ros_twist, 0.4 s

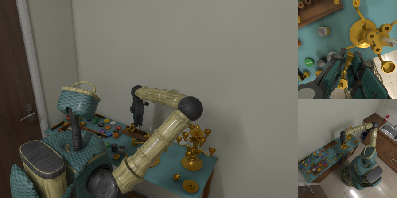R 551 69 274, 2 -1 -100, -46 -89 0, 13. Camera -463 -869 1174, 68 57 -46, 66 -75 4

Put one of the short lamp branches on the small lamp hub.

twist: {linear: {x: -0.006, y: -0.029, z: -0.001}, angular: {x: 0.00, y: 0.00, z: 0.00}}
gripper: {position: 0.000}
